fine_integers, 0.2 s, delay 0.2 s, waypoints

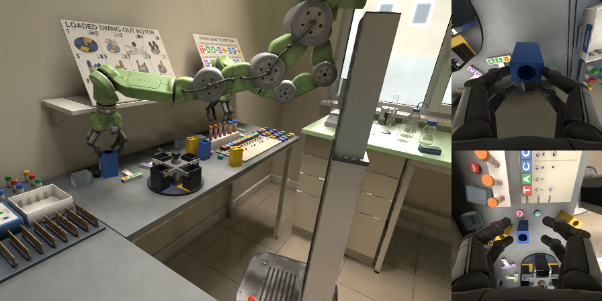R 463 -145 186, 0 0 -100, -97 25 0, 52, tips 19 -33 146, 18 34 147, -18 33 146, -18 -33 146. L 672 369 158, 22 -14 -97, 57 82 1, 46, tips 18 30 146, 18 -32 146, -18 -25 145, -18 24 145. Base. Camera -12 1083 527, 31 -88 -35, -93 -35 7
46262,-14550,18585,-19176,24871,-24,5161,1854,-3344,14621,1842,3417,14675,-1842,3350,14642,-1842,-3329,14617,67169,36920,15811,8565,27541,-1024,4648,1843,3037,14632,1842,-3211,14643,-1842,-2541,14507,-1842,2423,14504,0,0,0

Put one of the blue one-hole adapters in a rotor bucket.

46240,-14544,18598,-19139,24822,115,5247,1854,-3308,14625,1842,3408,14681,-1842,3340,14647,-1842,-3320,14622,60861,34607,20628,15999,24329,-2158,3116,1843,2264,14535,1842,-2241,14488,-1842,-2391,14527,-1842,2324,14520,-57,-11,-3
